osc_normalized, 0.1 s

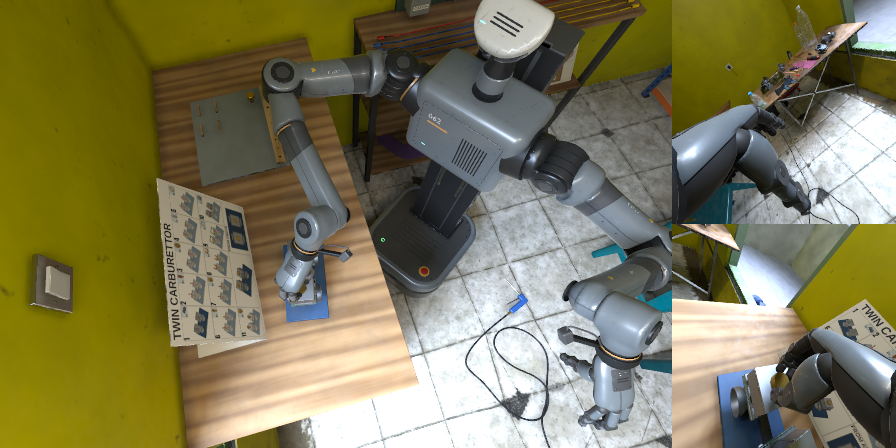R 628 -81 144, 0 1 -100, 100 3 0, 21, tips 16 26 123, 25 64 125, 6 63 124, -13 41 59. L 423 508 239, 1 0 -100, -64 -77 0, 96, tips 17 13 122, 29 -106 123, 6 -107 125, -18 -107 121. Base. Camera 710 148 1064, -27 -28 -92, -66 75 -3

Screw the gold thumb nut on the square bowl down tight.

[-0.004, 0.007, -0.006, 0.005, 0.003, -0.326, 0.87, 0.000, 0.000, 0.000, 0.000, 0.000, 0.000, 0.000, 0.000, 0.000, 0.000, 0.000, 0.000, 0.000, 0.000, 0.000, 0.000, 0.000, 0.000, -1.00, 0.000, 0.000, 0.000, 0.000, 0.000, 0.000, 0.000, 0.000, 0.000, 0.000, 0.000, 0.000, 0.000, 0.000, 0.000]
